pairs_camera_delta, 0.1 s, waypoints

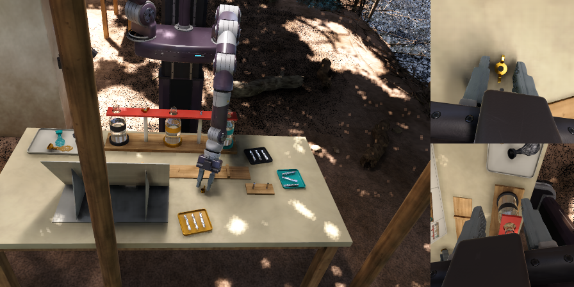R -562 -237 1388, -10 78 62, -40 -60 69, 50. L -48 176 1445, -25 95 17, -94 -28 20, 34. Base. Camera 1071, 10 -78 -62

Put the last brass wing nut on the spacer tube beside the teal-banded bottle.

R: position x=+0 y=+0 z=+0 rotation rx=+0.0 ry=+0.4 rz=+0.1 | L: position x=-4 y=+14 z=+0 rotation rx=-0.4 ry=-0.2 rz=-0.5 | base forward=+0 left=-1 turn_left=+0.0
